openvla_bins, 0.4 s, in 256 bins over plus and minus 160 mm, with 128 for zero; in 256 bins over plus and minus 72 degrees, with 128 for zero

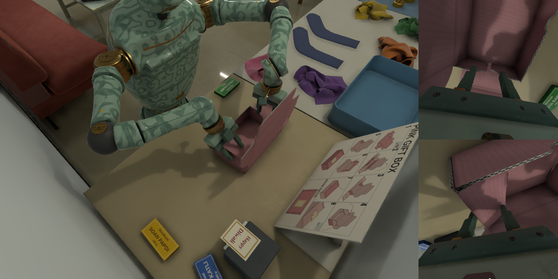R 92 41 851, 55 64 53, 63 -74 25, 52. L 218 -99 931, 5 62 78, -76 -48 43, 51. Base. Camera 1597, -3 -57 -82

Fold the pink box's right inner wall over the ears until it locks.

122 141 137 116 122 133 81 128 128 128 128 128 128 117 128 128 128
